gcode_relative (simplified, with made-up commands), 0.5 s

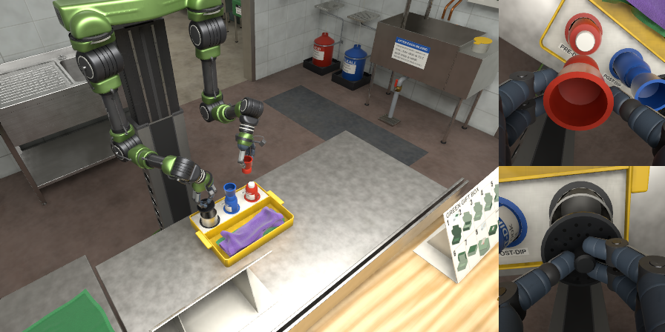R 409 -52 151, 0 -1 -100, 0 -100 1, 5, tips 0 -13 144, 12 9 146, -12 10 146. L 401 168 252, 0 0 -100, 50 -86 1, 39, tips 0 27 144, 12 -28 147, -12 -29 147. Base. Camera 1343 -489 1216, -62 44 -65, 60 80 -3

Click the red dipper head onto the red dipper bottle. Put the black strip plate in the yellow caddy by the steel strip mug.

T1 G91 G1 X0.9 Y-2.9 Z-0.5 A0.1 B0.0 C0.0 S0.0
T1 M100 (thumb) 0.0 -1.0 1.0
T2 G91 G1 X1.2 Y-3.2 Z0.0 A0.2 B0.1 C0.0 S23.7
M100 (base) 0.9 -2.3 0.0
